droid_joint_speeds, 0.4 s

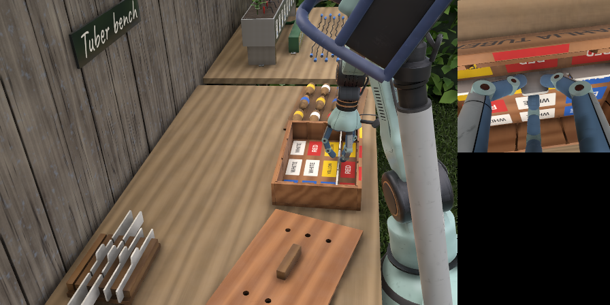R joints 60 9 122 21 48 -140, 198 -309 61, 7 9 -99, 42 90 11, 23, tips 0 -20 146, 17 10 147, -17 10 146. Torso joints 156. Base. Camera -81 975 846, 39 -77 -50, -91 -40 -9

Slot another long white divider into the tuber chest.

[0.01, -0.10, -0.05, -0.05, 0.14, 0.06, 0.83, 0.000, 0.000, 0.000, 0.000, 0.000, 0.000, 0.000, 0.000, 0.000, 0.000, 0.000, 0.000, 0.000]
